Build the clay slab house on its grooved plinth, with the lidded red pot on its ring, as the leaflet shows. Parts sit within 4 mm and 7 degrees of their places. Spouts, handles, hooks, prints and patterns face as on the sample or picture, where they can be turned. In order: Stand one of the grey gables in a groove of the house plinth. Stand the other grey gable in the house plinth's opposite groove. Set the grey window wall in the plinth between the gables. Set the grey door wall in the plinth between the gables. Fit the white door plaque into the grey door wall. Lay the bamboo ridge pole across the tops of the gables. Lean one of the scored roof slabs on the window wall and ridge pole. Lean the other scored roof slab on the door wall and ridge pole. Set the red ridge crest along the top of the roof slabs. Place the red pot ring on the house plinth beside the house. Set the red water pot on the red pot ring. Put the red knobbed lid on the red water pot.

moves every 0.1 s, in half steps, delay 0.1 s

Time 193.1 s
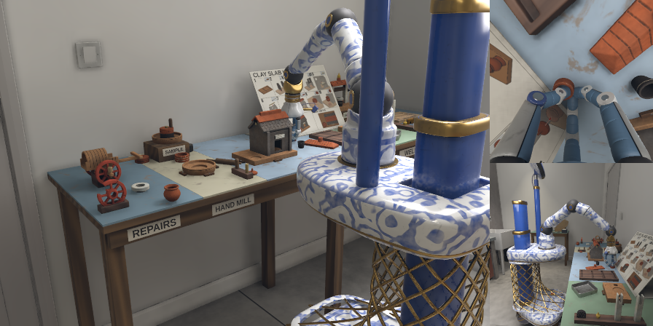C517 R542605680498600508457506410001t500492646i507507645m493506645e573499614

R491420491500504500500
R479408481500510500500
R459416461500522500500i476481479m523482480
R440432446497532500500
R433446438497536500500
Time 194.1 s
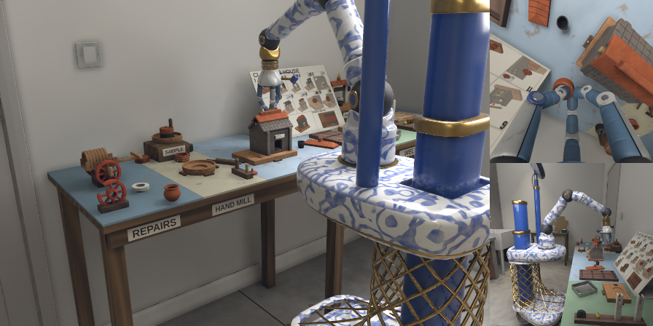C517 R519572657502600507421506439001t500492646i507506645m493506645e563479593

R449456427497538500500
R451460427498536499500
R452468422498536499500
R455476422498538499500t500523484i478480479m522481480
R459488420500538500500
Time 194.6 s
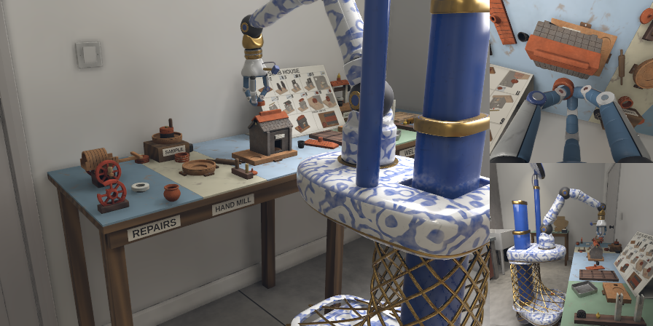C517 R507562637505600506405507469001t500491646i507506645m494506645e558472580

R462500419500538500500
R468528421500536500500
R473556427498532499500t500524484m521481481
R480582442498526499500
R485596455500520500500
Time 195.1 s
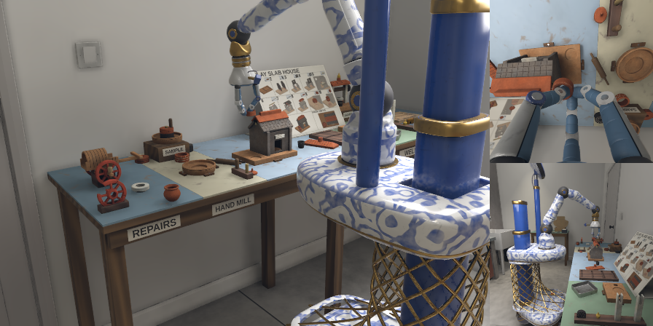C517 R498569616508600505400508501001t500491646i507505645m493505645e555470572

R490602466500514500500
R495600472500512500500
R507582490i479480480m520481481
R519558508
R523536516
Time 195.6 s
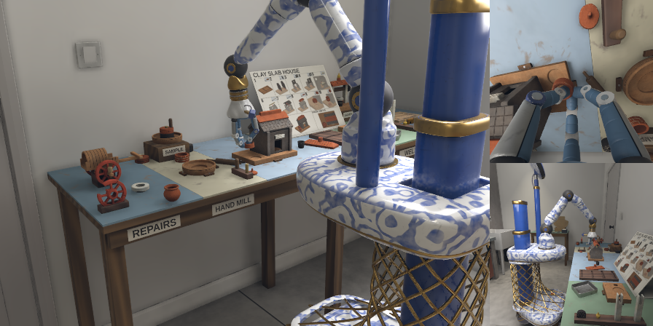C517 R498593610509599505401509511001t500491646i507505645m493505645e545476576

R518522513
R510512507
R507506505
hold
Rm519481482
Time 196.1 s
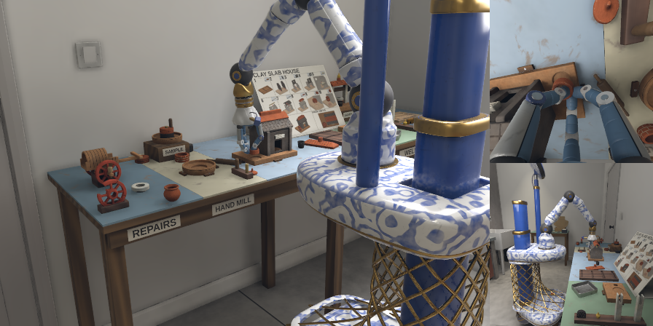C517 R501598613509600505401508511001t500491646i507505645m493505645e545478579

R500500500
hold
R500502500i480480480
R503510500
R506518499
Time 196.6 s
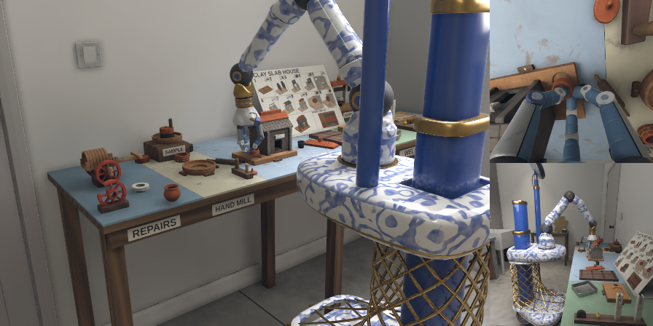C517 R501598613509600505401508511001t500491646i507505645m493505645e544478579

R507518500501502498500
R504516501t500525483i480479481m518481483
R503512500
R500508500
hold
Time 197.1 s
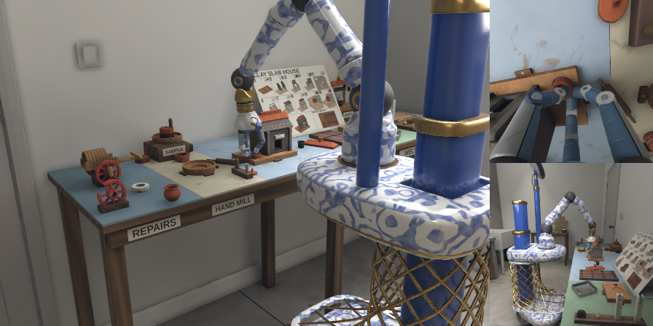C517 R502602613509599505401508512001t500490646i507505645m493504645e543479580

R500508500500500500500i481480482
hold
hold
R502506501
R502504504i482480483m518482484
hold
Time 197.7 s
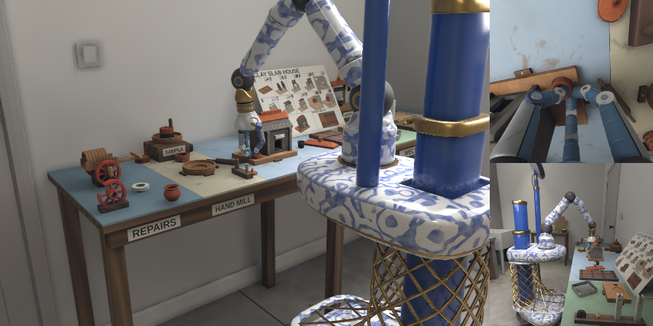C517 R502602613509599505401508512001t500490646i507505645m493504645e543479580

R502504504
hold
hold
Ri482479483m517481484
hold
hold
R501504506
R501502508
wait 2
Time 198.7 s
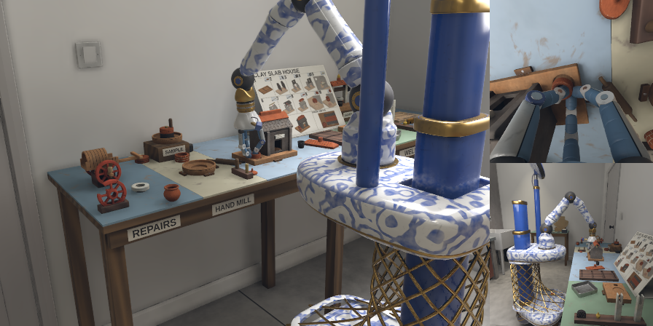C517 R502602614509599505401508512001t500490646i507504645m493504645e543479581

Rt500527482i483479483m516481485
hold
Rt500521487i485487488m514489489
Rt500507497i495494497m504495497
Rt500499500i501500500m499500500
R500504503t500499500i501500500m499500500
Rt500499500i502501500m499501500
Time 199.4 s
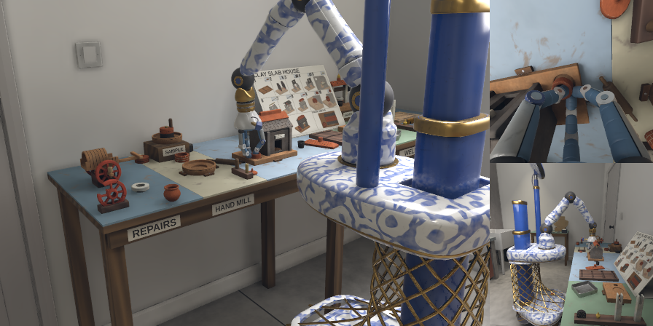C517 R502601614509599505401508512003t500488647i508505645m492505646e543479581

Rt500499499i502501500m498501500
Rt500496499i505503501m495503500
Rt500495499i507504502m493504501
Ri509505503m492504502
Rt500499500i510506503m492504502
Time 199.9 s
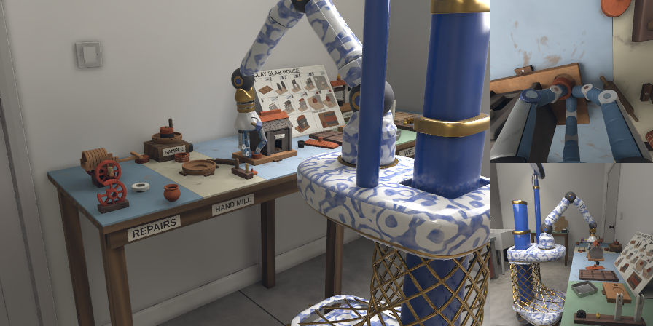C517 R502602614509599505401508512010t500484646i509505644m489506644e543479581

Ri510506504m493504503
Ri510506504m494504503
Ri509506504
Ri509506504
Ri509506504
